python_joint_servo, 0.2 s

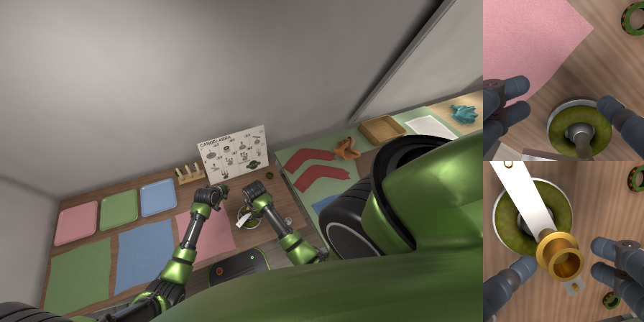R joints -13 -19 108 1 -111 5, 333 -163 181, 31 4 -95, 94 15 31, 44, tips 0 -31 146, 12 31 147, -12 30 147. L joints -33 -3 90 16 -50 154, 425 -33 167, 0 0 -100, 60 -80 0, 55, tips 0 37 145, 12 -36 146, -12 -35 146. Torso joints 841. Base. Head -20 58. Camera 97 -24 1073, 50 -18 -85, -34 -94 0
right.servo_j([-0.232, -0.331, 1.893, 0.025, -1.940, 0.081])
right.gripper.move(0.044)
right.move_thumb(0.000, -0.031, 0.146)
right.move_index(0.012, 0.031, 0.147)
right.move_middle(-0.012, 0.030, 0.147)
left.servo_j([-0.580, -0.047, 1.564, 0.283, -0.868, 2.688])
left.gripper.move(0.055)
left.move_thumb(0.000, 0.037, 0.145)
left.move_index(0.012, -0.036, 0.146)
left.move_middle(-0.012, -0.035, 0.146)
torso.move(0.841)
base.move(0.000, 0.000, 0.000)
head.move(-0.350, 1.013)

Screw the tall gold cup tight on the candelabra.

right.servo_j([-0.225, -0.331, 1.893, -0.140, -1.919, -0.364])
right.gripper.move(0.045)
right.move_index(0.012, 0.030, 0.147)
right.move_middle(-0.012, 0.031, 0.146)
left.gripper.move(0.056)
head.move(-0.352, 1.013)
